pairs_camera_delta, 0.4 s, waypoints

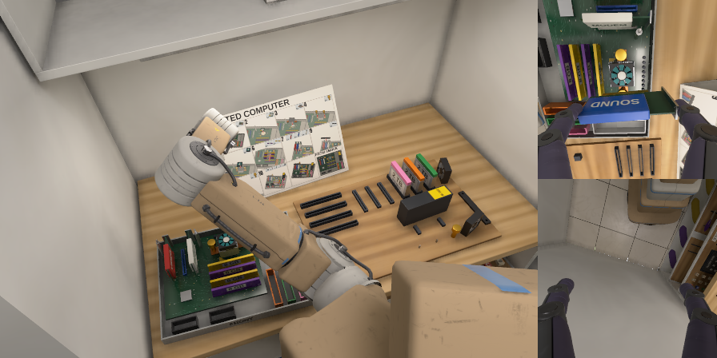R 691 302 494, 9 68 73, -53 -59 61, 126, tips 0 -74 146, 0 74 147. L -120 84 1065, 9 68 73, -25 -69 67, 112, tips 0 64 147, 0 -64 148. Base. Camera 1006, -9 -68 -73

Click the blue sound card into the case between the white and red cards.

R: position x=+0 y=+0 z=+0 | L: position x=-94 y=+25 z=-24 rotation rx=+0.0 ry=+0.4 rz=+0.5 grip=-15 thumb thumb_x=+0 thumb_y=-17 thumb_z=+2 index index_x=+0 index_y=+28 index_z=+2
